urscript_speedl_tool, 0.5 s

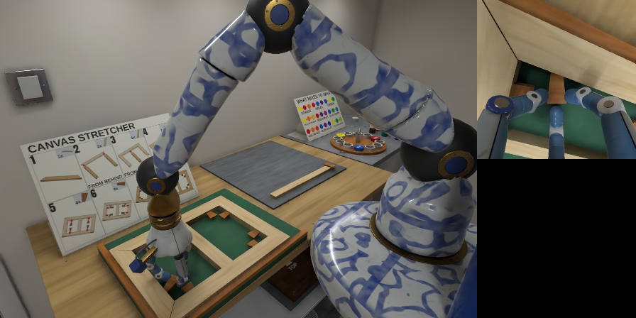R -148 492 468, 1 100 4, -58 -3 82, 19, tips 0 -19 146, 17 10 147, -11 6 144. Base. Camera 1325, -1 42 91, 100 2 0

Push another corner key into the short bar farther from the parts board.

speedl(in_tool([0.006, -0.002, 0.000, 0.01, 0.01, 0.02]), a=5)
rq_move(248)
set_thumb([0.000, 0.000, 0.000])
set_index([0.000, 0.000, 0.000])
set_middle([0.000, 0.000, 0.000])
set_base([0.000, 0.000, 0.000])
